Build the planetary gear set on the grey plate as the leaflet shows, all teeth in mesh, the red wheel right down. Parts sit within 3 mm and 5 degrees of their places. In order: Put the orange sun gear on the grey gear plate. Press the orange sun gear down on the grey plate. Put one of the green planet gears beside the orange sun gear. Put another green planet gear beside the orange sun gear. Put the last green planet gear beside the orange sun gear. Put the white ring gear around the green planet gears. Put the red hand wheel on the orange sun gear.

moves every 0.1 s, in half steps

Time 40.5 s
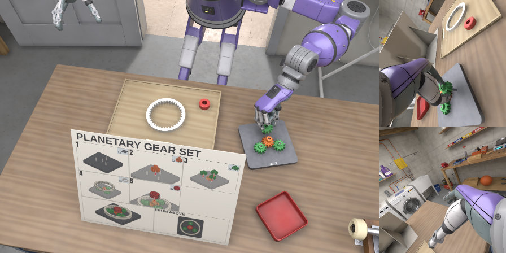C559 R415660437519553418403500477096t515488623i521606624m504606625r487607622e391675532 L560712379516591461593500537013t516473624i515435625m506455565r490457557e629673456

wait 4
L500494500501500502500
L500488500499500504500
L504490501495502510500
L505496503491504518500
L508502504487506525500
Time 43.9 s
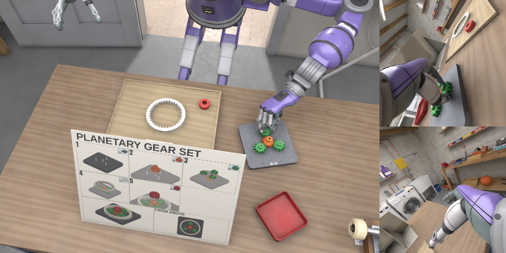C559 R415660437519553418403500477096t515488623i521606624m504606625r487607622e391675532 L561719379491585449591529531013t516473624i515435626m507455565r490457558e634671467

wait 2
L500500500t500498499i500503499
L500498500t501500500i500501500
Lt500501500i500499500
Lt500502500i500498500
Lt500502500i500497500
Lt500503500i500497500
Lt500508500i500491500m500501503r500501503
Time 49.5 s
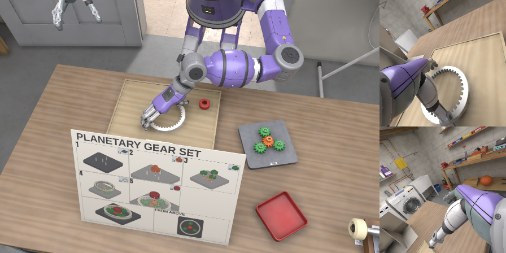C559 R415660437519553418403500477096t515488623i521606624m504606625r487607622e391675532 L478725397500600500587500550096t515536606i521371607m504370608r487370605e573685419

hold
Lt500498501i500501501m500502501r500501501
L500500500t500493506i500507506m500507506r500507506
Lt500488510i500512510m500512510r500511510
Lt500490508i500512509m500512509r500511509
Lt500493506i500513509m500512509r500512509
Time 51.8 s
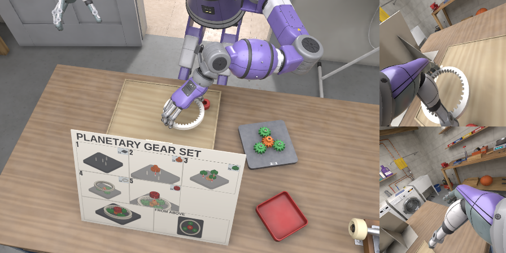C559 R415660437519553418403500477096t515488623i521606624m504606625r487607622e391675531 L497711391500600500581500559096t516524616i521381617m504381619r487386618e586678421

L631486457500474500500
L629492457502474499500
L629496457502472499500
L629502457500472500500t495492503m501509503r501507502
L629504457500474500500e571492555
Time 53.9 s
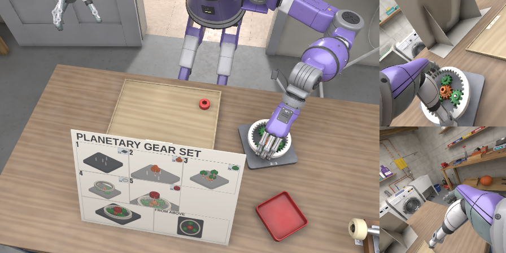C559 R415660437519553418403500477096t515488623i521606624m504606625r487607622e391675532 L561717370498600501550500586096t515525616i521381617m504382619r487386618e622676447

L500512500
L500510500
L500510500
L498510501
L500512500
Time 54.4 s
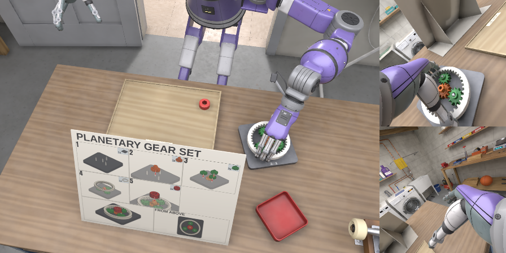C559 R415660437519553418403500477096t515488623i521606624m504606625r487607622e391675532 L561719370498600501550500586096t516525616i521381617m504382619r487386618e622676447

L500512500
L500510500
L500510500
hold
L500504500
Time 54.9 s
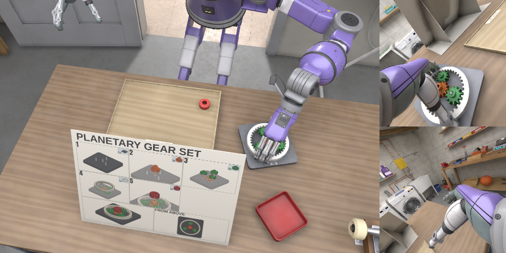C559 R415660437519553418403500477096t515488623i521606624m504606625r487607622e391675532 L561722370498600501550500586096t516525616i521381617m504382619r487386618e622677447

Lt495495502i499510504m501510503r501510503
hold
Lt500496502i499509504m501509503r501508503
L500500500t497497501i500503502m501503501r501503501
L500498500t499499500i500499500m500499500r500499500
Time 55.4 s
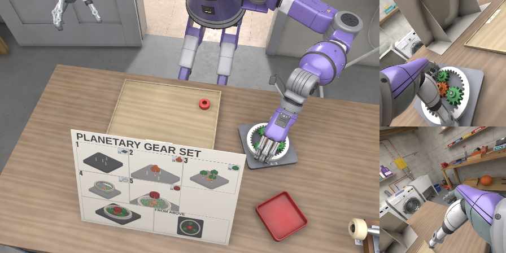C559 R415660437519553418403500477096t515488623i521606624m504606625r487607622e391675532 L561722370498600501550500586096t517526616i521381617m504382619r487387619e622677447

Lt498500499i500498499m500498499r500498499
Lt501502498i500499498m500498498r500498499
Lt501503498i500498498m500498498r500498498
Lt499505497i500496496m500496496r500497497
Lt499507494i499494494m500494494r500490491
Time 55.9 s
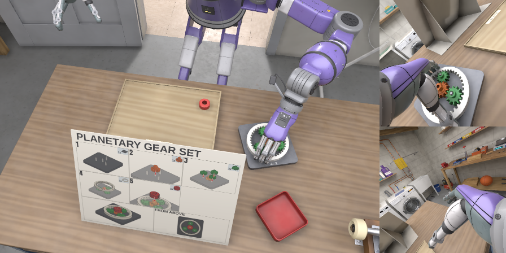C559 R415660437519553418403500477096t515488623i521606624m504606625r487607622e391675532 L561722370498600501550500586096t516529614i522377614m504378617r487383616e622677447

L500498500t499504497i499496496
L500488500t500501498i500498498r500493494
L500474500
L500460500i500501501
L500454500m500501500
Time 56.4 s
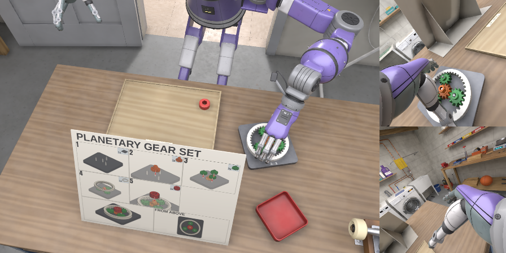C559 R415660437519553418403500477096t515488623i521606624m504606625r487607622e391675532 L561717370498600501550500586096t516533610i521373610m504373612r487373608e622676447

L500456500
L500468500
L500484500
L500494500
hold
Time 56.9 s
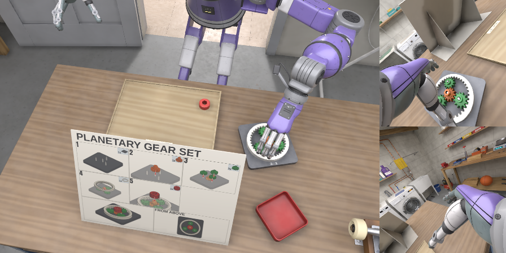C559 R415660437519553418403500477096t515488623i521606624m504606625r487607622e391675532 L561710370498600501550500586096t516533610i521374611m504374612r487373608e622675446

hold
hold
Lt500498503i499503503m500509503r500503501
Lt503492507i497509508m500539504r500524508
Lt500486510i495517511m501571484r501568496
Lt500483510i496517510m502568465r502579470
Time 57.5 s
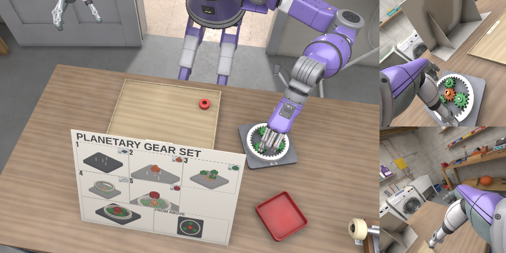C559 R415660437519553418403500477096t515488623i521606624m504606625r487607622e391675532 L561710370498600501550500586096t516523618i517386620m505431608r487422613e622675446

Lt501487507i497512506m502541461r503557452
Lt501493503m501514476
Lt499497501
Lm500501497r500500495
Lr500500498
L497498503500502500500t499492501i500503501
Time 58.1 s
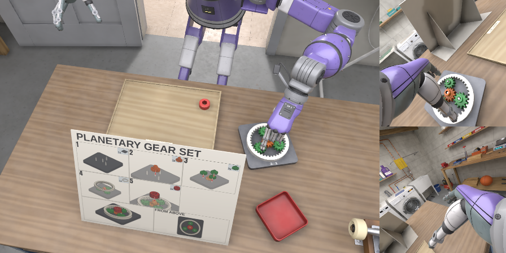C559 R415660437519553418403500477096t515488623i521606624m504606625r487607622e391675532 L561710370498600501550500586071t516512623i515396624m506456575r490459567e622675446

L482492515497508499500t500488501i500509501
L463484527495516497500t500488501i500512501
L443478544490530495500t500488500i500510500
L432478554487540494500t500494500
L428482557485546494500t500494500i500506499e496492495
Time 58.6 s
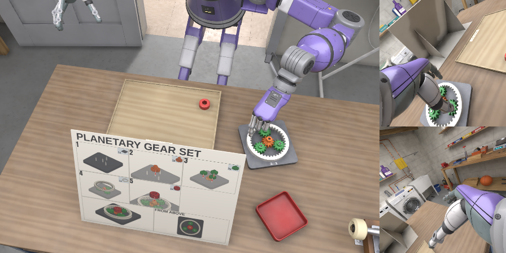C559 R415660437519553418403500477096t515488623i521606624m504606625r487607622e391675532 L550706378501600495566503575047t515496624i515410626m506456574r490460566e622674446

L432488554485550492500t500496500i500503500
L435496551485552492500t500499500i500499500
L435502551485552492500t500494500i500504500m500500499r500500499
L439504550485550492500t500499500i500502500m500501500
L437508552485550492500t500495500i500505500m500500499
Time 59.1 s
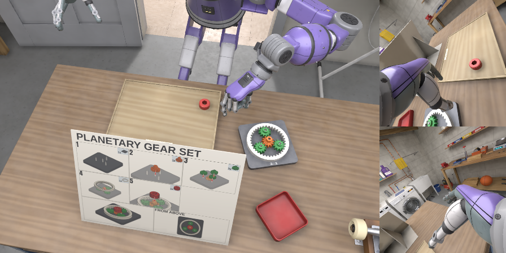C559 R415660437519553418403500477096t515488623i521606624m504606625r487607622e391675532 L534705391502598480592506538039t515490624i515415626m506456574r490460566e619674443

L435512553485550492500t500502500i500499500m500500501
L433518554485550492500i500499500r500500501
L432524554485548494500
L433528554487542494500e467510471
L444526546490532495500
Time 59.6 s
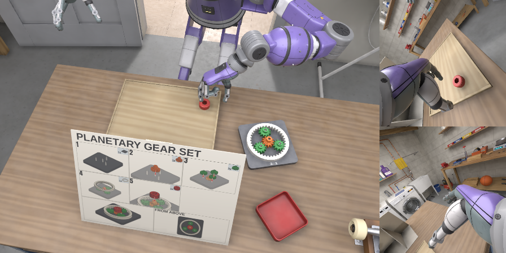C559 R415660437519553418403500477096t515488623i521606624m504606625r487607622e391675532 L516710404497594467600501496041t515492624i515415626m506456575r490460566e611678436

L460518532493520498500
L480510517498510501500m500500499
hold
hold
L499502498
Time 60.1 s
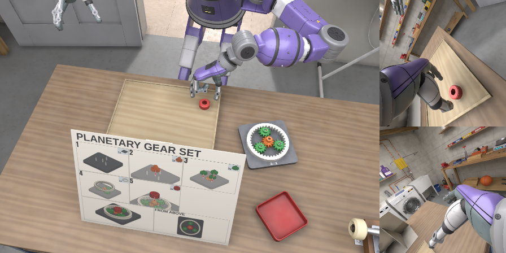C559 R415660437519553418403500477096t515488623i521606624m504606625r487607622e391675532 L511712408495593464599500486042t515492624i515415626m506456574r490460566e608679433

L501514497500502500500t500495500i500504500
L501528497502504499500
L504534499502504499500i500504500
L502532499t500496500i500504500
L502526499500502500500i500505500
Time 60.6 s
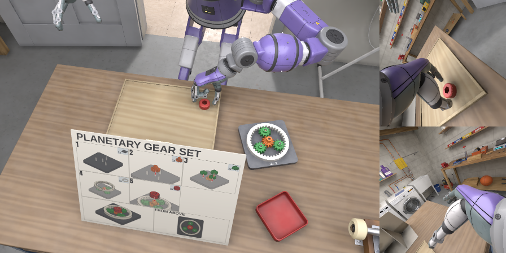C559 R415660437519553418403500477096t515488623i521606624m504606625r487607622e391675532 L511719408494594465599500484033t515486624i515420626m506456574r490460566e609682434

L500520500t500497500i500505500
L500514500t500496500i500505500
L500508500i500506500
L500504500t500496500i500506500
L500502500t500496500i500506500
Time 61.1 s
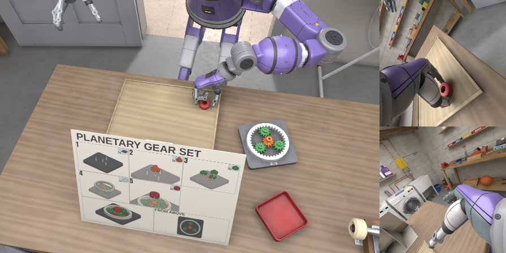C559 R415660437519553418403500477096t515488623i521606624m504606625r487607622e391675532 L511722408494594465599500483024t515481624i515429626m506456574r490460566e609683435

Lt500496500i500506500
Lt500496500i500506500
Li500504499r500500499
Lt500491498i501509497m500500498r500500497
L500498500t501486497i502514496m500500497
L500486500t501485497m500500497r500500497
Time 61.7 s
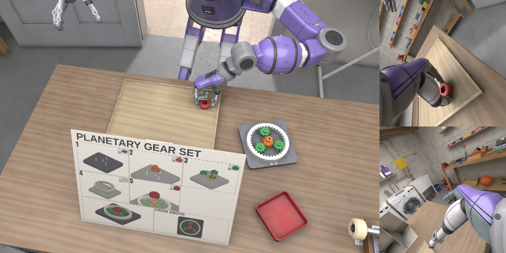C559 R415660437519553418403500477096t515488623i521606624m504606625r487607622e391675532 L511722408494594465599500483020t515480624i515432625m506456572r490460564e609683435

L500470500t501485497i502515496m500500497r500500497
L503456497m500500497
L511448490500498500500m500500497r500500497
L537450473500494500500m500500497r500500497
L560456453500490500500
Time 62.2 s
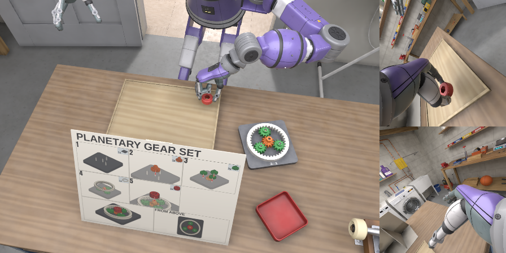C559 R415660437519553418403500477096t515488623i521606624m504606625r487607622e391675532 L514711405494594465599500485020t515479624i516432625m506456568r490460560e610679435

L580468438500484500500m500500497r500499497e541478535
L592476427500482500500e545478540
L596488426499480498500m500500497
L597494424499480498500m500499498r500499499
L597502424500480500500
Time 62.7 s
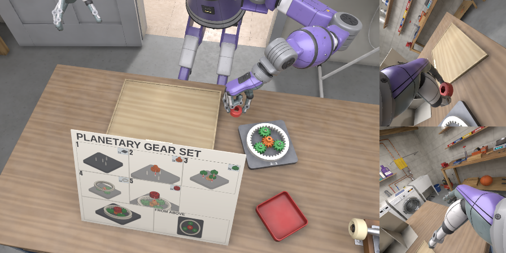C559 R415660437519553418403500477096t515488623i521606624m504606625r487607622e391675531 L538706388500594465600500500020t515479624i516432625m506456564r490458557e620675444

L596508426500480500500
L591514430499482498500
L580518438499486498500
L557518456
L537514471498496501500
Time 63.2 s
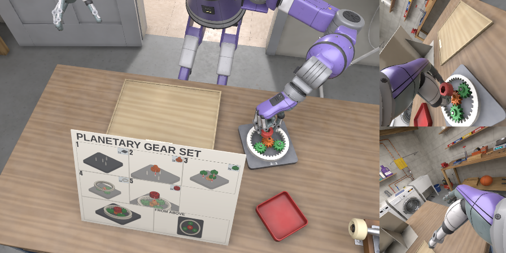C559 R415660437519553418403500477096t515488623i521606624m504606625r487607622e391675531 L559709371505594465599500513021t515479624i516432625m506455563r490458556e623675447

L516508486
L507502496499498498500
hold
hold
hold
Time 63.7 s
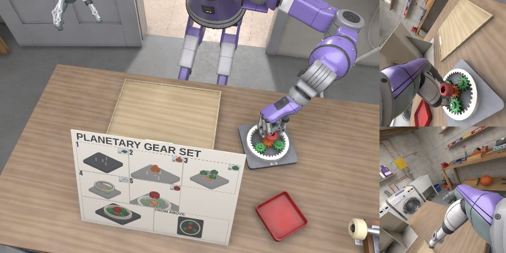C559 R415660437519553418403500477096t515488623i521606624m504606625r487607622e391675531 L562710370506594465599499514021t515479624i516432625m506455563r490458556e623676448

L497504499
L497506499
L497508499500498500500
L497508499
L498510501
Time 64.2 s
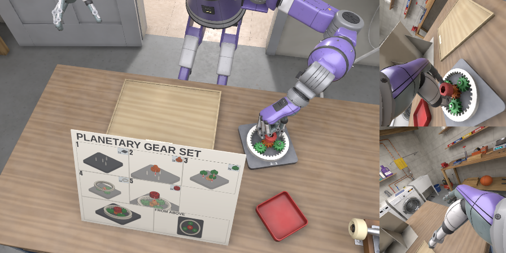C559 R415660437519553418403500477096t515488623i521606624m504606625r487607622e391675531 L561712369506593465599500515021t515479624i516432625m506455563r490458556e623676447

L500510500
L500510500
L500510500
L500510500
L500510500
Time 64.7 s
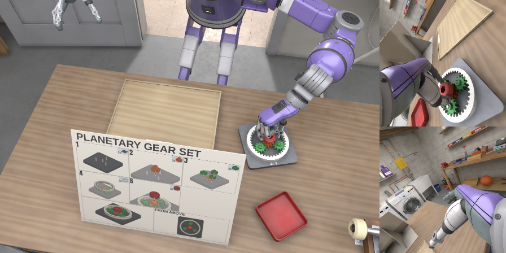C559 R415660437519553418403500477096t515488623i521606624m504606625r487607622e391675531 L561714369506593465599500515021t515479624i516432625m506455563r490458556e623677448

L500510500
L500510500e503494503
hold
hold
hold
Lt501492499i500507499
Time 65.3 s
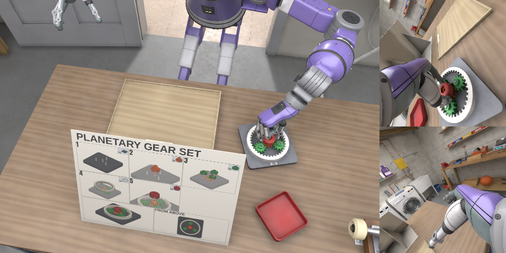C559 R415660437519553418403500477096t515488623i521606624m504606625r487607622e391675531 L561716369506593465599500515021t515479624i516432625m506455563r490458556e623676448

L500498500t501500500i500501500
Lt500501500i500499500
Lt500502500i501499500
Lt500502500i501498500
Lt499503500i500497500
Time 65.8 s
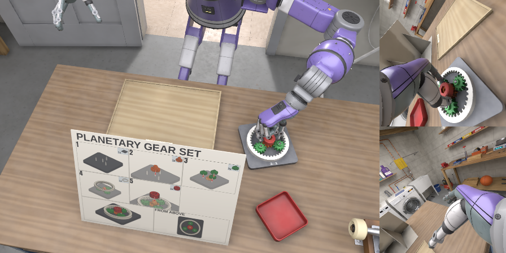C559 R415660437519553418403500477096t515488623i521606624m504606625r487607622e391675531 L561716369506593465599499515025t516482624i516429626m506455563r490458556e623676448

Lt500504500i500493500m500501504r500501504
L500496500t499502500i499494500m500501507r500501505
L500484500m500502507r500501505
L501466502t500499500m500500506r500501505
L504448505m500500504r500501505
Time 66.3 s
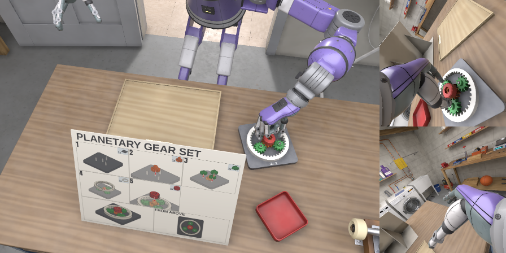C559 R415660437519553418403500477096t515488623i521606624m504606625r487607622e391675531 L561711370506593465599499515029t515484624i515423626m506457572r490460563e623675448

L509432514m500499503
L518418530
L528412546m500500501
L530426553
L530446551
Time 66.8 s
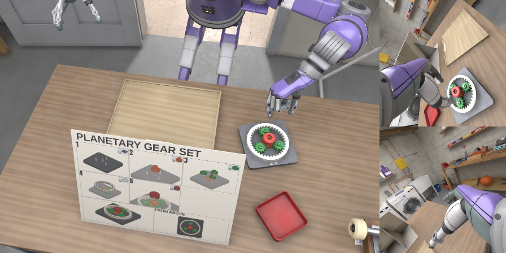C559 R415660437519553418403500477096t515488623i521606624m504606625r487607622e391675531 L567691379506593464599500515029t515484624i515423626m506457574r490460566e627670453

L524474541
L518496528
L509504514
hold
hold
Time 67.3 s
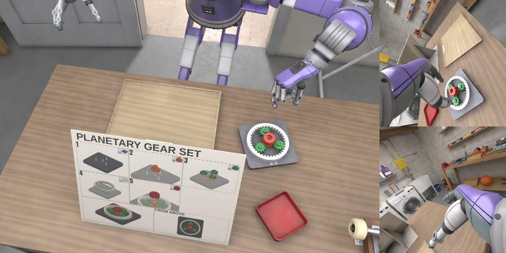C559 R415660437519553418403500477096t515488623i521606624m504606625r487607622e391675531 L570690384506593465599500515029t515484624i515423626m506457574r490460566e630669459

hold
hold
hold
hold
hold
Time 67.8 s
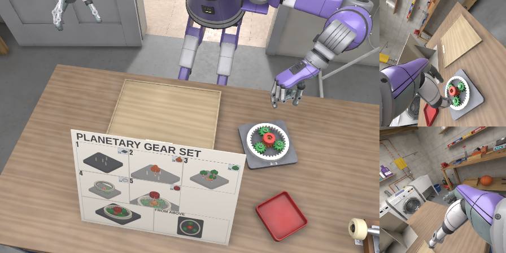C559 R415660437519553418403500477096t515488623i521606624m504606625r487607622e391675531 L570690384506593465599500515029t515484624i515423626m506457574r490460566e630669458

hold
hold
hold
hold
hold
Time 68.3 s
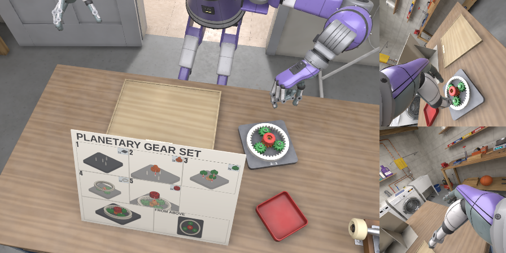C559 R415660437519553418403500477096t515488623i521606624m504606625r487607622e391675531 L570690384506593465599500515029t515484624i515423626m506457574r490460566e630669458

done
